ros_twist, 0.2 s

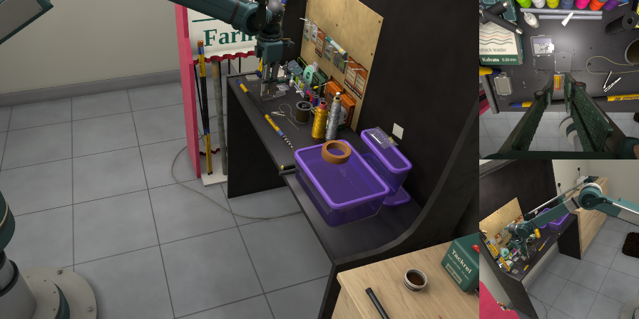R 573 981 44, 0 0 -100, 70 -72 0, 24. Camera 1118 -325 889, -34 67 -66, 89 46 1

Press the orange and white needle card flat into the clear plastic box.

twist: {linear: {x: 0.005, y: -0.023, z: -0.021}, angular: {x: 0.00, y: 0.00, z: 0.04}}
gripper: {position: 0.023}
